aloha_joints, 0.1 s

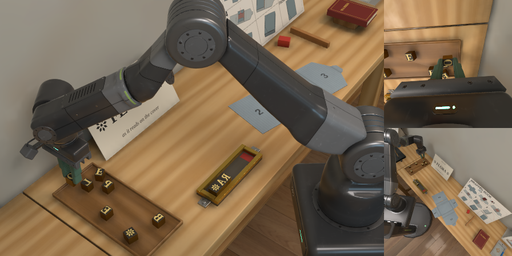R joints 2 58 61 0 61 -55, 693 -85 889, 1 0 -100, 80 -60 1, 23. Torso joints 479. Camera 412 769 1830, 0 -73 -68, -100 1 -1
[0.030, 1.013, 1.056, -0.003, 1.062, -0.953, 0.21, 0.479]

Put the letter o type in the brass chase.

[0.045, 0.895, 1.267, -0.003, 0.973, -0.967, 0.12, 0.479]
